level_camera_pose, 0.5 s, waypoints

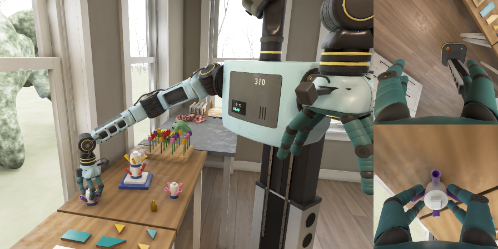R -390 555 943, 0 100 0, 76 0 -65, 45, tips 18 -31 131, 19 30 131, -19 30 131, -19 -30 130. L 216 155 357, 0 100 0, -53 0 85, 112, tips 19 66 131, 19 -66 131, -19 -66 131, -19 66 131. Base. Camera 604, 0 26 97, 100 -1 0
R402639486500600500576500435045t500500500i500500500m500500500r500500500 L554539339500600500447500585112t500500500i500500500m500500500r500500500 B500500500

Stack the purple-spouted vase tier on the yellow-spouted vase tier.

R402639486500600500576500435011t500522495i500470492m500471492r500529493
